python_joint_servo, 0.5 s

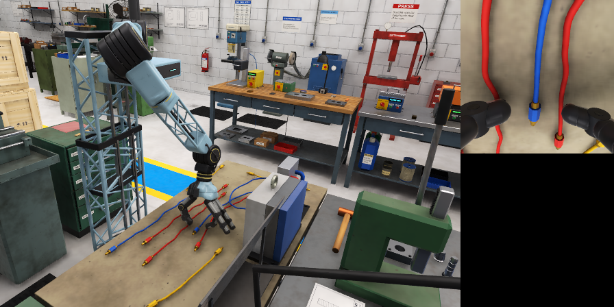R joints 58 87 35 111 -127 54 73, 519 -280 20, 5 -32 -95, 100 -1 5, 55, tips 0 -41 161, 30 125 157, 0 37 163, -30 125 157. Torso joints 876. Base. Camera 925 -1160 746, -29 87 -40, 94 34 5
arm.servo_j([1.013, 1.521, 0.602, 1.929, -2.212, 0.950, 1.276])
arm.gripper.move(0.055)
arm.move_thumb(0.000, -0.041, 0.161)
arm.move_index(0.030, 0.125, 0.157)
arm.move_middle(0.000, 0.037, 0.163)
arm.move_ring(-0.030, 0.125, 0.157)
torso.move(0.876)
base.move(0.000, 0.000, 0.000)

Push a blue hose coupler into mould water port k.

arm.servo_j([1.013, 1.525, 0.600, 1.932, -2.225, 0.951, 1.281])
arm.gripper.move(0.041)
arm.move_thumb(0.000, -0.033, 0.158)
arm.move_middle(0.000, 0.029, 0.160)
arm.move_ring(-0.030, 0.124, 0.157)
